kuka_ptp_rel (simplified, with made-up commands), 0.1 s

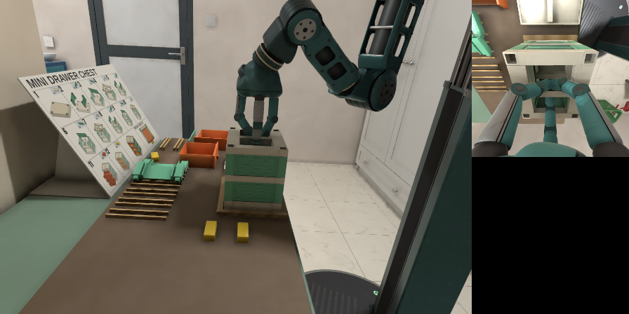R joints -52 2 124 -33 -101 -133, 321 219 157, -1 3 -100, -99 14 1, 6, tips 0 -6 151, 5 3 151, -19 11 151. Torso joints 737. Base. Camera 138 769 345, 35 -86 -38, -92 -40 5

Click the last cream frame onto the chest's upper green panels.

PTP_REL {A1 -0.03, A2 -0.27, A3 -0.41, A4 0.06, A5 0.56, A6 0.40}
GRIP(20.2)
